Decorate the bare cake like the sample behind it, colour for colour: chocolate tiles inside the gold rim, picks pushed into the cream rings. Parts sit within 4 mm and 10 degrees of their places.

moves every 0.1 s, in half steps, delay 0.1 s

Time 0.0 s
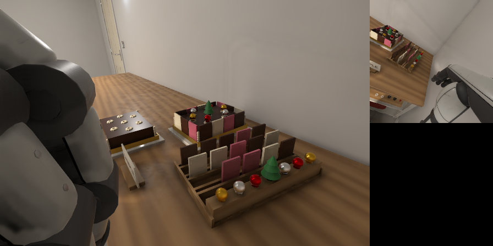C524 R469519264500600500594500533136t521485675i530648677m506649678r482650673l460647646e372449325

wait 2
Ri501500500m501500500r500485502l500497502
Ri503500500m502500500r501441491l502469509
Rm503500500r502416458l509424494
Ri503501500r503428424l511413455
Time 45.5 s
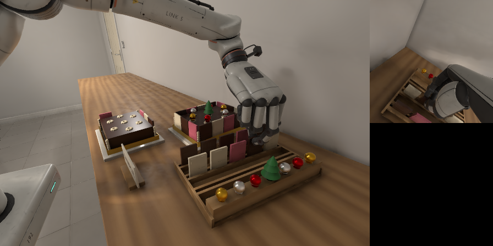C524 R547561359500600500541500409002t521553676i534577678m509577678r486557592l470556583e438475344

R498470498i499495498r500500496l501501496
R498440500500502500500t501508498r500500496l501501497
R498414500500514500500r500501496l500501497
R492404499500526500500r500501496l500501497
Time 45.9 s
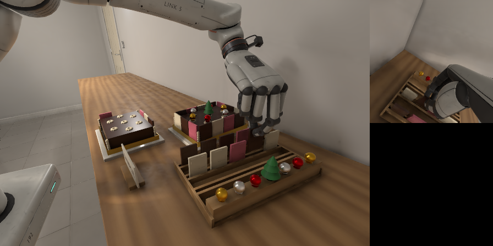C524 R546550359500600500537500407002t521554676i534577678m509577678r486557587l470557578e437474343

R463414505500530500500
R433432511500532502500t501509497r500501496l500501497
R411462513500534502500
R398486516498536502500r500501497l500501497
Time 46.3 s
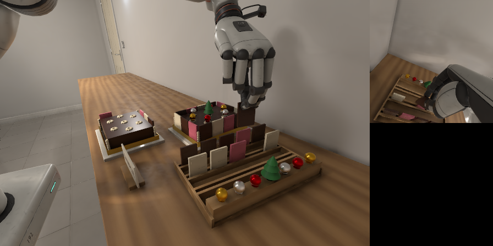C524 R537536360501600501517501401002t521554676i534577678m509577678r486558583l469558575e435473344

R394498516498534502500r499502498
R394502516500534504500
R392506516500536504500
R392508516500536504500r500502499
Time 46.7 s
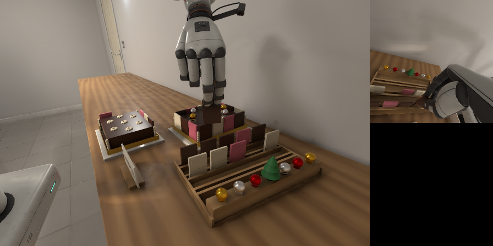C524 R512536365502600500487501401002t521554676i534577678m509577678r485560580l469559573e423464343

R392506516500534504500
R393504514500534504500
R392506516500536504500
R392506516500536504500
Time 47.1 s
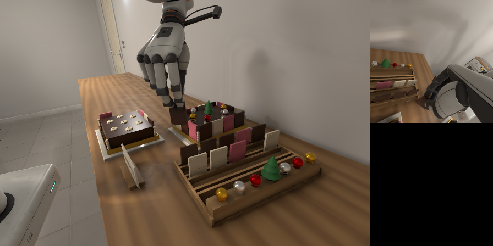C524 R491537368502600500465501406002t521554676i534577678m509577678r486561580l469559572e415460341

R395506514500534506500
R393504514500534504500
R393504514500534504500
R392504516502534504500
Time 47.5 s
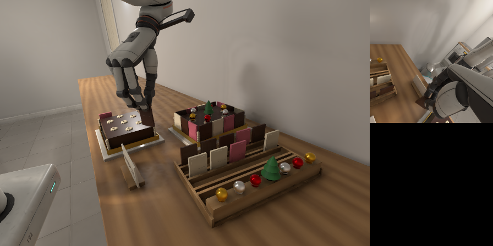C524 R469538372502600500442501418002t521554676i534577678m509577678r486561580l469559572e406455338

R392506516502536504500
R395504514500536504500
R401504512500532504500
R409504513502530504500
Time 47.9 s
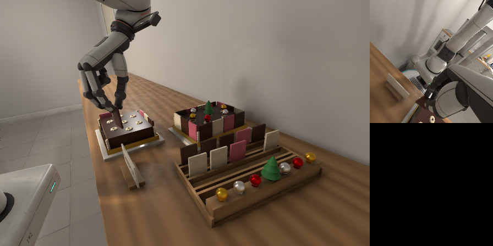C524 R446539375502600499423501436002t521554676i534577678m509577678r486561580l469559572e397451332

R427502510502524504500
R447502506502518504500
R472502502
R490500499
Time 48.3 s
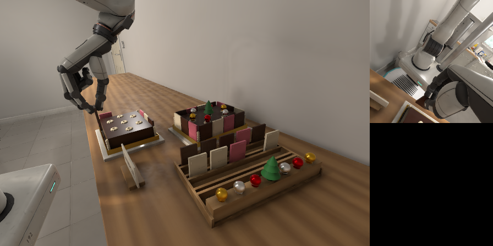C524 R431540378501600499414500449002t521554676i534577678m509577678r486561580l469559572e390449327

hold
hold
hold
hold
hold
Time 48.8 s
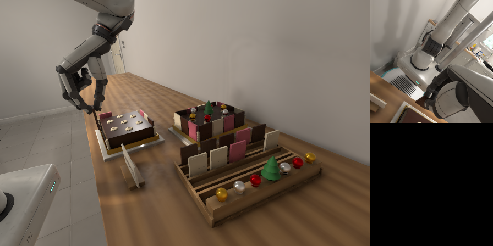C524 R431540378500600500414500449002t521554676i534577678m509577678r486561580l469559572e390449327

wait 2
R508516503
R511534509
R509546507
R504550502
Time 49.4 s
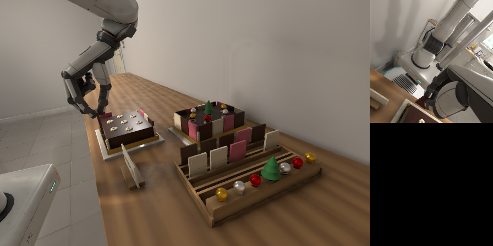C524 R433545379499600499414499449002t521554676i534577678m509577678r486561580l469559572e392450329

R502548498
R502544494
R504536494
R502530496
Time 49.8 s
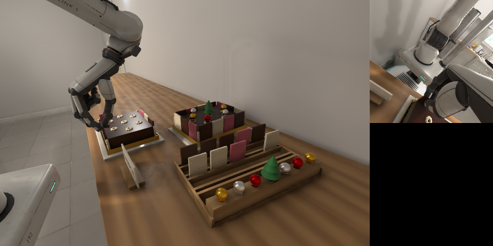C524 R433556379499600499414499450002t521554676i534577678m509577678r486561580l469559572e395451332

R502522498
R500514498502500498500
hold
hold
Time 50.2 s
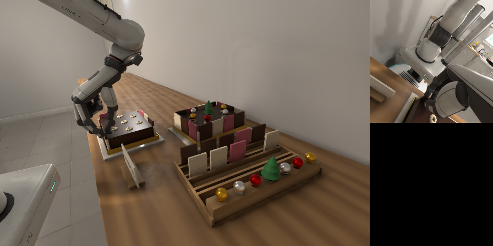C524 R434561379500600500414500450002t521554676i534577678m509577678r486561580l469559572e397451334

R500498498
hold
Rt501506498i499496499m500496498
R500502498t500502500i500499500m500499500
Rt500499500i500501500m500501500
R500502498t500499500m500502500
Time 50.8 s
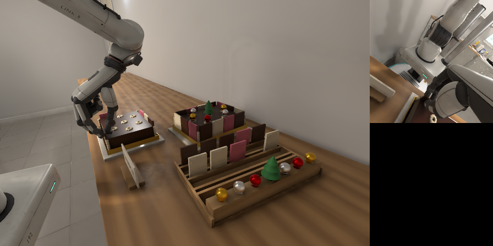C524 R434561379500600500414500449002t521553676i534577678m509577678r486561580l469559572e397451334

Rt500498500i500502500m500502500
Rt500498500i500503500m500503500
R498494498t500494500i500507500m500507500r500499502l500499502
R500474498500498500500t500495500i500507500m500507500r500500505
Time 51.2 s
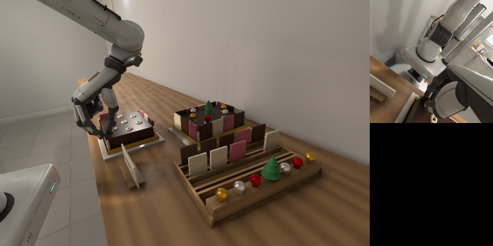C524 R434561379500600500414500449008t521551676i534580678m509580678r486561580l469559572e397451334

R506452498500492500500t500497500r500497508l501497507
R530440496500480500500t500499500r500499504l501499504
R559442493500470500500m500501500r500496506l501498508
R581460490498466500500r500497505
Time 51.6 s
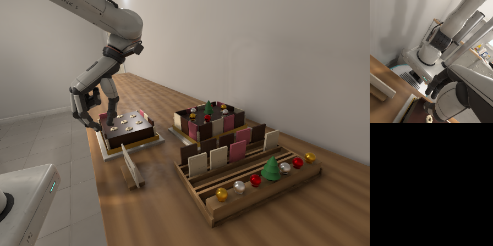C524 R438551379500600501420501441018t521547676i534586678m509586678r486559587l469557578e396451333

R595482491498464500500l501499505
R601498492498464500500r500500503
R599504490498464498500r500501502l501500501
R601504490498462498500r500501502
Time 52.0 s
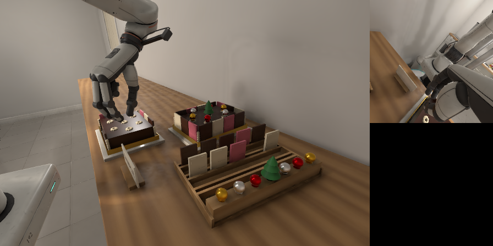C524 R456547377499600501436500423019t521547676i534586678m509587678r486556592l470555584e403454338

R599504490498464498500l500500501
R597506490498464496500
R599504490500464496500
R601504490500462496500
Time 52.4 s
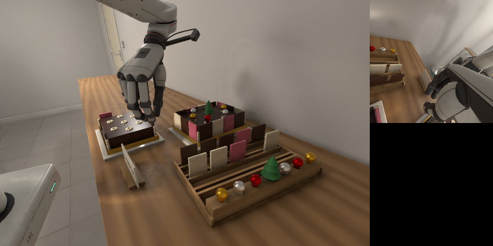C524 R480548375498600500462500407019t521547676i534586678m509587678r486557594l470556585e414460344

R599504488500464496500
R599504490500464496500
R599502490500462496500
R597502490500462496500
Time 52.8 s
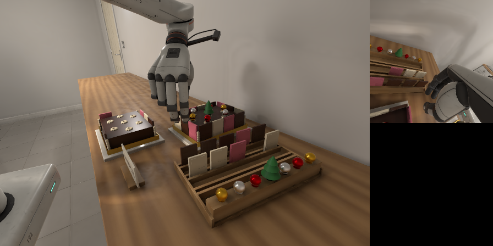C524 R500549374498600500486500401019t521547676i534586678m509587678r486557594l470556585e420464347

R599502490500464496500
R599504490500464496500
R599506490500464496500
R595508490502464496500
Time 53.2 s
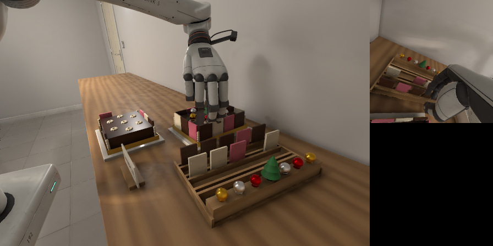C524 R521550372498600499513500401019t521547676i534586678m509587678r486557594l470556585e429470348

R585514491502466496500
R563522493502474496500
R539526495500482494500
R516518497
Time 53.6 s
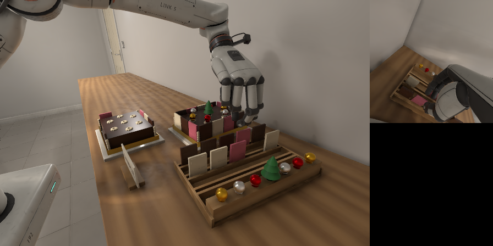C524 R539553370498600500536501407019t521547676i534586678m509587678r486557594l470556585e436475348

hold
R500498498
hold
R498502498t500502500i500497500m500497500
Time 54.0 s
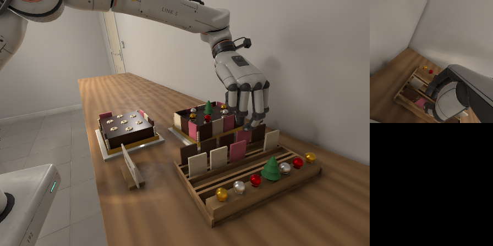C524 R542556370500600500540500408019t521547676i534586678m509587678r486557594l470556585e436475348

R494514496500498500500t500504500i500495500m500495500
R492526495m500495500
R494526496t500504500i500495500m500494500
R496518498t500504500i500495500m500494500
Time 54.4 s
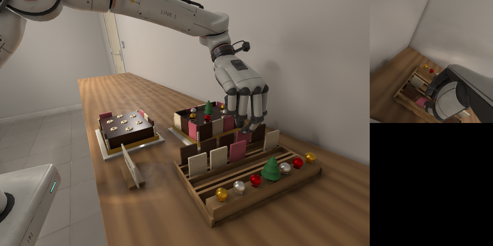C524 R541559370500600500541500409011t521550676i534582678m509582678r486557594l470556585e435475348

Ri500495500m500494500
Rt500504500i500495500m500494500
Rt500501499i499499499m500499499
Rt501506498i499498499m500498498r500500498l501500498
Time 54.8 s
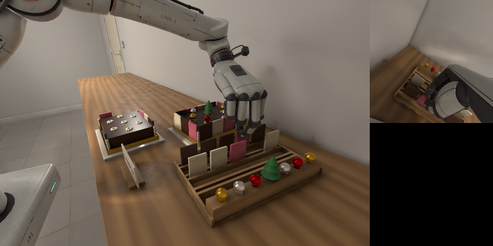C524 R541561370500600500541500409003t521552677i534577678m509576679r486557594l470556585e435475348

Rt501510497i499497498m500497497r500500496l501500496
R500494498t501510497r500500496
R500468498i499495498m500495498r500500496l501501496
R498440498500504500500r500500496l501501496
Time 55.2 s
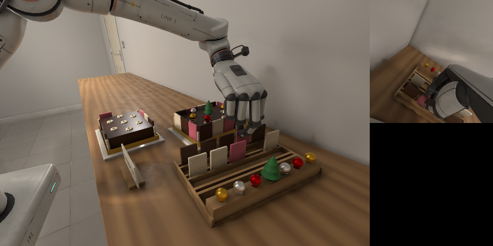C524 R541561370500600500541500409002t522554676i534577678m509577678r486557590l470556582e435475348

R498412500502514500500m499495498r500500496
R494402500500524500500r500501496l500501497
R470408504500530500500r500501496l500501497
R439426509500534502500
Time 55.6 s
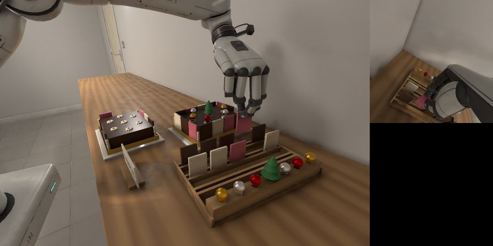C524 R541544370501600500531500405002t522554676i534577678m509577678r486557586l470557577e436475348

R415456511500534502500r499501496l500501497
R401482514500534502500
R392498516498534502500
R391506513498534504500r500502498l500501498
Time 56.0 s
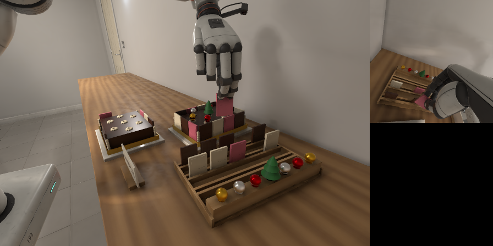C524 R524533373501600501506501400002t521554676i534577678m509577678r486558581l469558574e430471349

R391508513500534504500
R393508514500534504500
R393508514500534504500r499502499
R393508514500534504500
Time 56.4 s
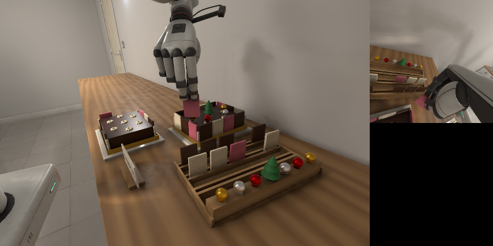C524 R500535376502600500481501402002t521554676i534577678m509576678r486560579l469559572e420464347

R391508513500536504500
R391508513500536504500
R393508514500534504500
R391508513500534504500
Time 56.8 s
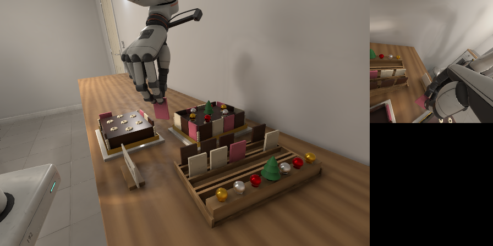C524 R477537380502600500456501410002t521554676i534577678m509576678r485561579l469559572e411458344

R390508515500534504500
R393508514500534504500
R393506514502536504500
R393506514502534504500
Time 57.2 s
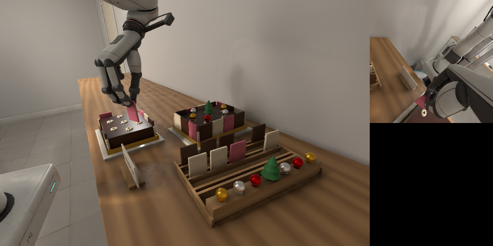C524 R454539384502600499435501424002t521554676i534577678m509576678r485561579l469559572e402454339

R399506512502532504500
R407506511502530504500
R425504508502524504500
R443504506502518504500
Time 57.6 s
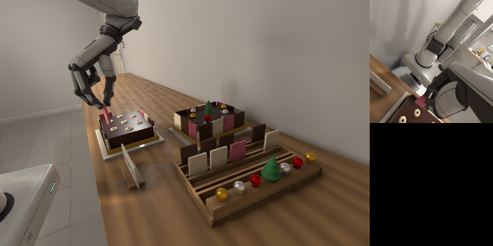C524 R432540387502600500418501442002t521554676i534577678m509576678r485561579l469559572e394451333

R470502502502510504500
R488500499
R498498498
hold
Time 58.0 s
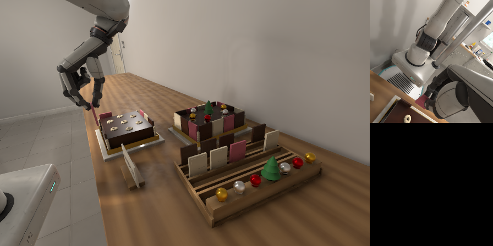C524 R425541388501600500414500449002t521554676i534577678m509576678r485561579l469559572e391450331

R502502498
R506514506500498502500
R509528513500496502500
R507542509
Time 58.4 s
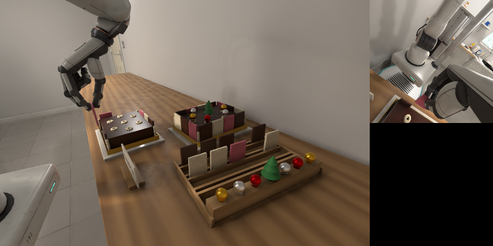C524 R425542389499600500414500449002t521554676i534577678m509576678r485561579l469559572e392450332

R504548500
R502548496
R502544496
R502538498
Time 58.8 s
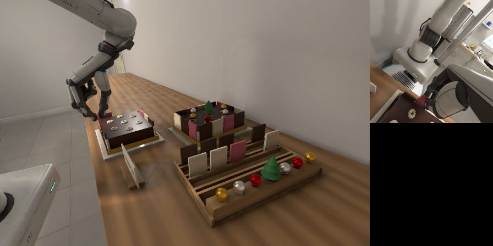C524 R426552390499600499415499448002t521554676i534577678m509576678r485561579l469559572e395452336

R502532498
R502522498
R500512498
hold
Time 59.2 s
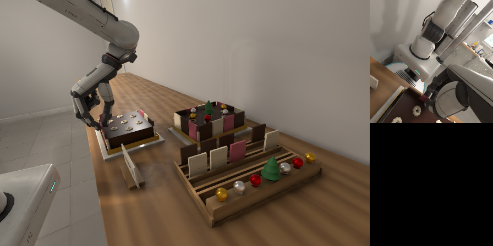C524 R427560390499600499415499448002t522554676i534577678m509576678r485561579l469559572e397453339

R498500496
hold
R500500498
Rt500506498i499497499m500496498
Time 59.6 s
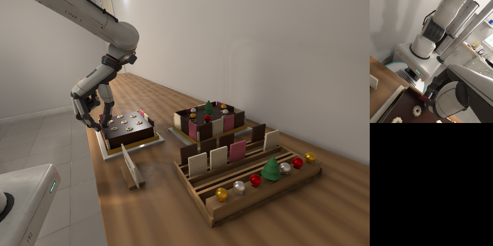C524 R427560390499600500415499448002t521554676i534577678m509576678r485561579l469559572e397453339

R500502498t500502500i500499500m500499500
R500504498t500499500i500501500m500501500
R500504498t500499500i500501500m500502500
Rt500498500i500502500m500502500
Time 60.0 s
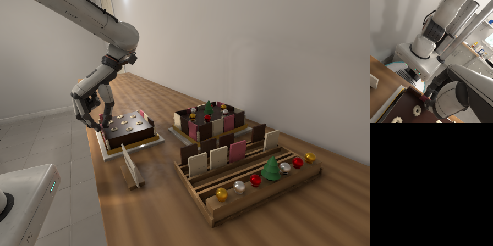C524 R427561390499600500415499448003t521553676i534577678m509577678r485561579l469559572e397453339

Rt500498500i500503500m500503500
R500494498t500494500i500507500m500507500r500499502l500499502
R502476496500498500500i500507500m500508500
R508456495500494500500t500497500r500497509l501497507
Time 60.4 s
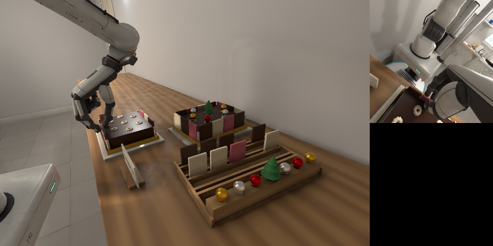C524 R427561390499600500415499448010t521550676i534581678m509581678r485561579l469559572e397453339

R531448484500482500500r500498506l501498504
R556452472500470500500r501496507l501498508
R573470464500466500500r500498505l501499506
R579486460498464498500l501499506
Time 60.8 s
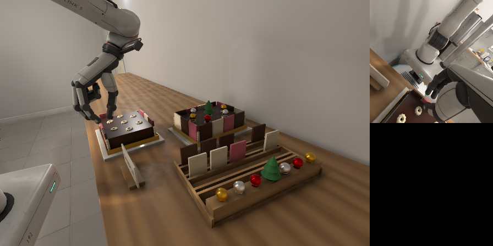C524 R434551387499600501422500437019t521546676i534586678m509587678r486557587l469556579e396452337

R584496458498464498500r500500503
R584500458498464498500r500501502
R586502459496464498500r500501502
R586502459496464498500
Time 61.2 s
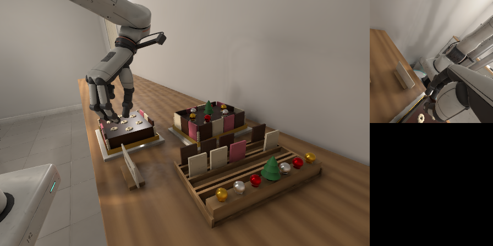C524 R451549379499600501442500418019t521547676i534586678m509587678r486556592l470555584e400453338

R586502459498464498500
R586502457500464498500
R584500458500464496500
R582500458498464496500
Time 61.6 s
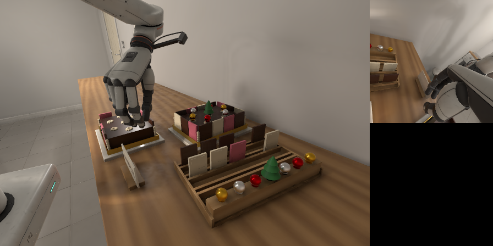C524 R472550369498600501469500405019t521547676i534586678m509587678r486557593l470555585e405455338

R584500458498464496500
R584502458500464498500
R586500459500464498500
R584500458500464496500
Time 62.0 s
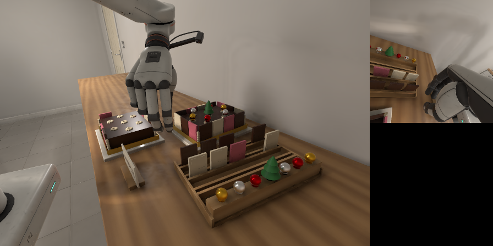C524 R488550361498600500493500400019t521547676i534586678m509587678r486557593l470555585e408455337

R581502460500464496500
R582502458498464496500
R579506460498466496500
R573512464500468496500
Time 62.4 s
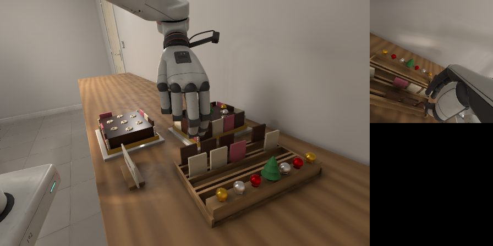C524 R507551353498600500520500402019t521547676i534586678m509587678r486557593l470555585e412456335

R554520474500474496500
R531524482500480496500
R513516491
hold
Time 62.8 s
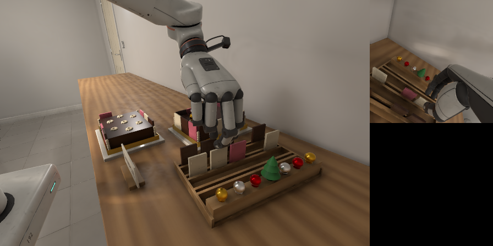C524 R519555347499600500539500408019t521547676i534586678m509587678r486557593l470555585e415457333

hold
hold
R496516498t500502500i500498500m500497500
R496532500t500504500i500496500m500495500
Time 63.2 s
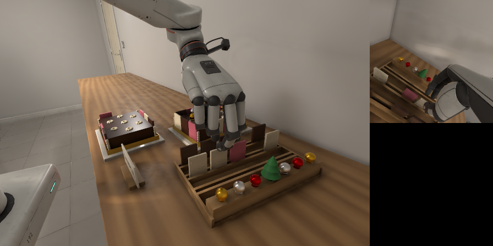C524 R520555347500600500540500408019t521547676i534586678m509587678r486557593l470555585e415457333

R496530500i500496500m500495500
R498516500t500504500i500496500m500495500
R498506498t500503500i500496500m500495500
Rt500503500i500496500m500495500
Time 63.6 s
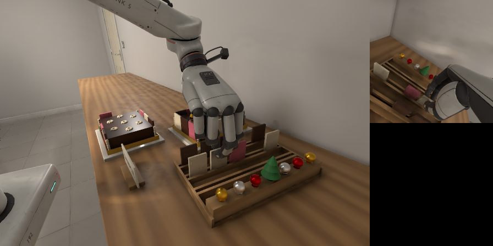C524 R520561347500600500540500408010t521551676i534582678m509581678r486557593l470555585e416458334

Rt500504500i500495500m500494500
Ri500495500m500499499
Rt500499500i500495500m500500499
R498494498t500504498i499499499m500497498
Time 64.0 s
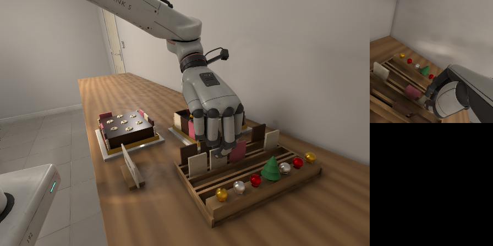C524 R520561347500600500540500408003t521552677i534577678m509577679r486557593l470555585e416458334

R498468498t501508497i499499498m500495498r500501497l501501497
R498438500500502500500t501512496i499498498m500494498r500500496l501501496
R492412503500514500500t501511497r500500496
R479404508500528500500i499495499r500500496l501501496
